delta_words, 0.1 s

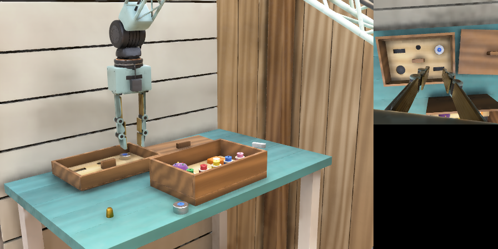R -187 380 1341, -1 100 2, 87 0 50, 46. Base. Camera 484, -1 24 97, 100 2 0

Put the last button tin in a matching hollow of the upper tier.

R right 24 up 12 near 50 tipnear 1 cw 4 tipright 1 B500500500
